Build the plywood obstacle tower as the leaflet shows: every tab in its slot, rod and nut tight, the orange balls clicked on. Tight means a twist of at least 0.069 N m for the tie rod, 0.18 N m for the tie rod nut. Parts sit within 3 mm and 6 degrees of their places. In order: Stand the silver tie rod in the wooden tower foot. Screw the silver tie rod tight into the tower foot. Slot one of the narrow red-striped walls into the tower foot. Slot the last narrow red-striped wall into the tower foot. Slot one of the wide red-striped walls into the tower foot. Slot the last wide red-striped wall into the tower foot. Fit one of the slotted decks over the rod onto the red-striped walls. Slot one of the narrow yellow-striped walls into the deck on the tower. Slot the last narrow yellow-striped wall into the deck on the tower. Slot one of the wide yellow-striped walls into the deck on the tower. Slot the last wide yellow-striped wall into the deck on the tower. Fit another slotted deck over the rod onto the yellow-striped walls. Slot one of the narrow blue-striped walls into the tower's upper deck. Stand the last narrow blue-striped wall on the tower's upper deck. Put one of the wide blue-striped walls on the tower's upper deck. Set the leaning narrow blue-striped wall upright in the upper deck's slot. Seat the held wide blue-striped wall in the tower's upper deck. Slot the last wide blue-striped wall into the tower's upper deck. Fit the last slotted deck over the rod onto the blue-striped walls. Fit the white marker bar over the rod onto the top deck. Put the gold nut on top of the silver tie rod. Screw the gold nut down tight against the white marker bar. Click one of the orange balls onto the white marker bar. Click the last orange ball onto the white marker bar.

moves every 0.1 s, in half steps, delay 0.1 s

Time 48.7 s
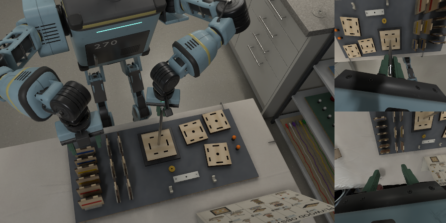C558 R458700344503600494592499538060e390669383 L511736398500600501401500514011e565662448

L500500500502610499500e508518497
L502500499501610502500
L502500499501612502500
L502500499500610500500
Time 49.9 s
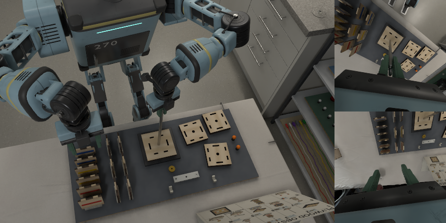C558 R458700344503600494592499538060e390669383 L511736399500600501585500553011e570675447

L501500497500538500500
L499500498500536500500
L501500497502536499500
L501500497503558501500e497504497
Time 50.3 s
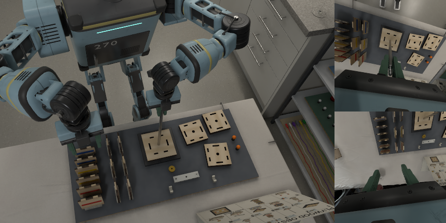C558 R458700344503600494592499538060e390669383 L511736399500600501597500526011e570676446

L499500498501588502500
L499500498500572500500
L499500498500532500500
hold
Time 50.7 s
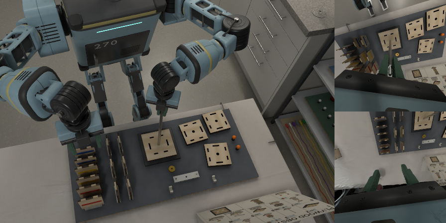C558 R458700344503600494592500538060e390669383 L511736399500600502597501476011e570678446

hold
L499500496500510500500
L499500496500520500500
L499500496500522500500
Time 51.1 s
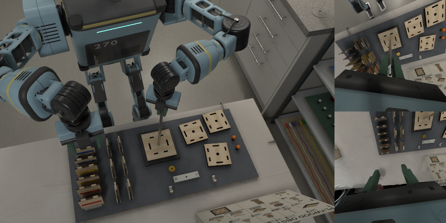C558 R458700344503600494592500538060e390669383 L511736399500600502595501470011e571678446

L499500498500522500500
L499500498500514500500
hold
hold
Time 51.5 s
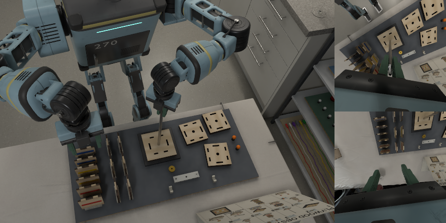C558 R458700344503600494592500538060e390669383 L511736399500600502590501457011e571679446

R485504507e481494506 L499500498500500500521
R470510517e458490512
R446518527e431484521
R426526538 Le497494499
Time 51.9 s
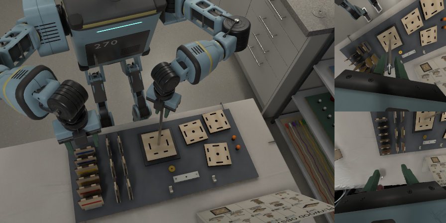C558 R455701346503600493592500538060e386667384 L511736398500600501590501456032e570679446

R414524546
R410528547 L498496501
R408530548 L498484501
R408528548 L500462500
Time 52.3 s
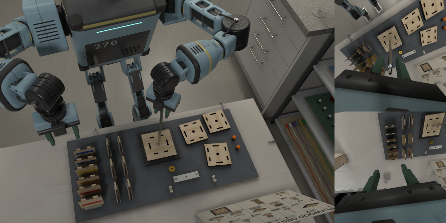C558 R437707355503600493592500538060e366669390 L511736399500600502590501456032e570678446

R408528548 L500434500
R408530548e417544553 L503412501
R408528548e421546560 L513400506
R408530548e426546567 L523398513
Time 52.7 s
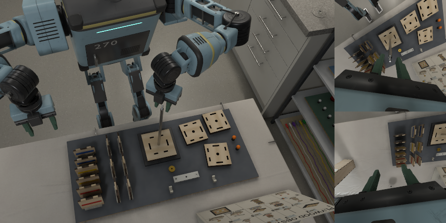C558 R417713365503600493592500538060e346677401 L511722399500600501590501456032e570672447

R414528546 L531396517
R423524541 L534398520503498501540
R443518530 L537416521505490503540e510464530
R464512518 L541438522506480504540e515472531
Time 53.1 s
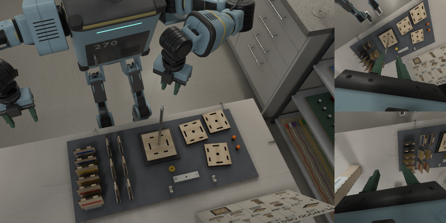C558 R398719375503600493592499538060e332687416 L517700402499600502590502457041e571663453

R484506508 L534482518509472508540e521496525
L523528513511468509540e525516517
L518552511511466509526
L516554509512466511500
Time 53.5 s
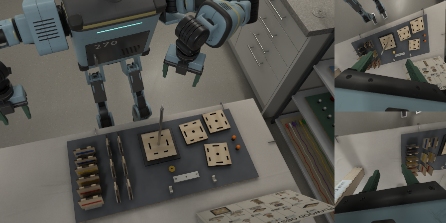C558 R393721377503600493592500538060e329690421 L524695406493599507596508475098e575661458

L514556510512466511500
L513556508511466509500
L513556508511466509500
L513556508512466511500
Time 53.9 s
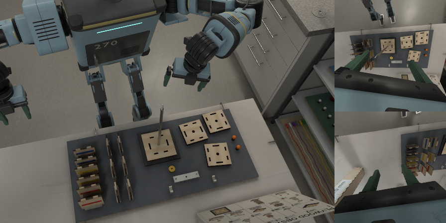C558 R393720377503600493592500538060e329689421 L527707408483598513599517502110e581668461

L514556510510466511500e524528521
L513556508510466511500
L513554508511466509500
L513556508511466509500
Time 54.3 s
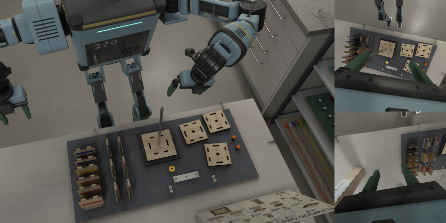C558 R393720377503600493592500538060e329689421 L530719410472595515593523529110e587675465

L515554508510466511500
L515556508510466511500
L515554508511466509500
L513554506511466509500e517526526
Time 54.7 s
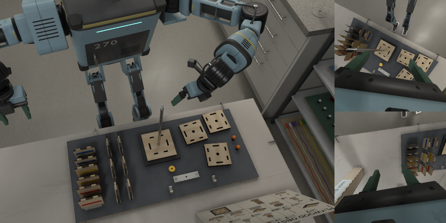C558 R393720377503600494592500538060e329689421 L533731412461591515580526554110e591683471

L513556506510466511500e515524527
L515554506510466509500
L516552505511466509500
L515558508512466511500
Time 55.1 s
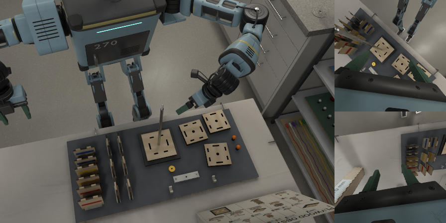C558 R393720377503600493592500538060e329689421 L536743413451586511562526574110e595689476

R500500500 L515554506510466509500
L515554506510466509500
L515554506511466509500
L516556505512466511500
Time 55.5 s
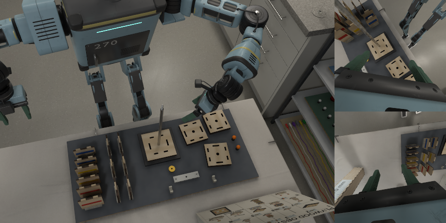C558 R393720377503600494592500538060e329689421 L539755414443582504539522590110e597695482

L516554503510466511500e506520523
L516554505510466509500
L515554506511466509500
L515556506511466509500
